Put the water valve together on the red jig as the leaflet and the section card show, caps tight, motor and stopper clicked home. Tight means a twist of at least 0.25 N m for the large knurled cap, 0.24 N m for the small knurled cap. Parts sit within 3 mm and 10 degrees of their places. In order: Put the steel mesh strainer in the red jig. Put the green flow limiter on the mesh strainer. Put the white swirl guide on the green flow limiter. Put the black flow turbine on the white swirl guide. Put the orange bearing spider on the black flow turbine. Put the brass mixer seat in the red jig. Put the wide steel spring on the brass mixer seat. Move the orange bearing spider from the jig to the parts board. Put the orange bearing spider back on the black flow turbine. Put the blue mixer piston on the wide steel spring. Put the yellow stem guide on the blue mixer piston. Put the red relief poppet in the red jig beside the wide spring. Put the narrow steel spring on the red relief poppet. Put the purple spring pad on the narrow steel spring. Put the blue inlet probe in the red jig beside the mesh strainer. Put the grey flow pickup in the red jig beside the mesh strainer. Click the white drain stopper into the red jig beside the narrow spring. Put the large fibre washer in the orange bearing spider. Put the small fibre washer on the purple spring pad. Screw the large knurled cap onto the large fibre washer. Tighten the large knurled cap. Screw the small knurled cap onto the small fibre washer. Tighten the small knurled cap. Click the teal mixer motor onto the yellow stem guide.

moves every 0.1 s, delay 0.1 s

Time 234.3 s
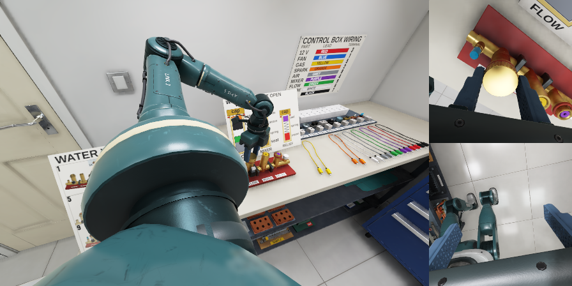C538 R589547186499600499533500406110e552498120 L536608361500600500582500557043e468521357 E571538

L501499500500553499500
L501499500500548499500
L501500501500538500500
L502500501500524500500
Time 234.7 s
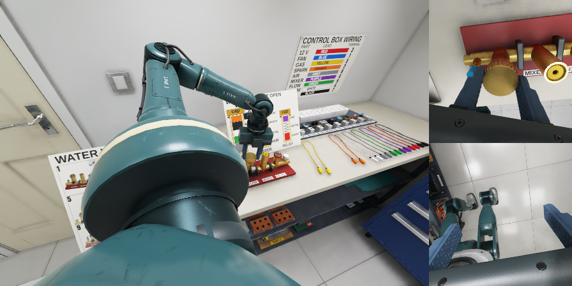C538 R589547186499600499533500406110e552498120 L536608361500600500599500490043e467523357 E571538

hold
hold
hold
L501500500500515499500
